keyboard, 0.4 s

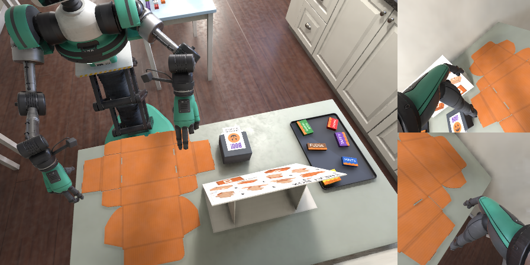R -496 811 274, -8 97 21, 37 22 -90, 96, tips 15 -12 123, 23 106 124, 6 106 125, -10 40 66, -21 39 60. L -79 635 391, -6 100 4, -9 -4 99, 96, tips 15 12 123, 23 -106 124, 6 -106 125, -10 -40 66, -21 -39 60. Base. Camera 927, -3 86 52, 100 4 0

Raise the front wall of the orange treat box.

L> d50 f155 s2 i7 e3 l2
